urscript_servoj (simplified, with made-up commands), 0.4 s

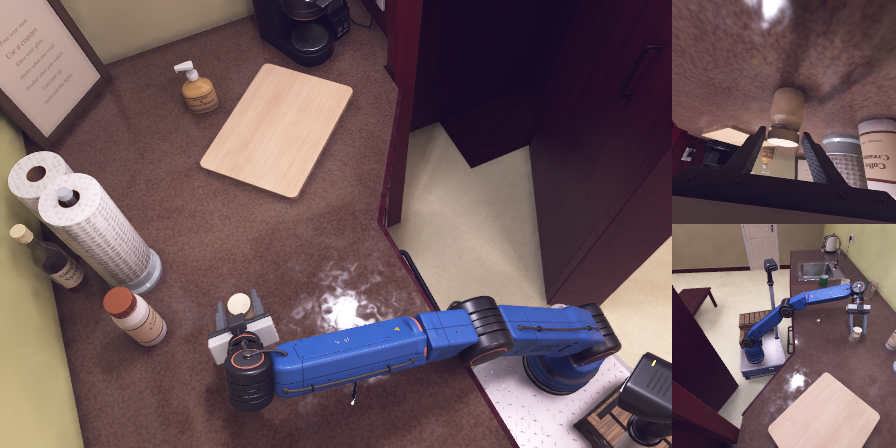R joints -71 40 35 -54 97 74, 763 684 1012, 77 -23 -60, 26 96 -3, 66. Camera 244 720 2155, 42 -25 -87, -59 -81 -5
servoj([-1.2375, 0.6948, 0.6149, -0.9352, 1.6912, 1.2991])
rq_move(124)

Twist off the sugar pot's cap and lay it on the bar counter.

servoj([-1.2145, 0.4831, 0.9856, -0.8539, 1.2930, 1.1804])
rq_move(176)
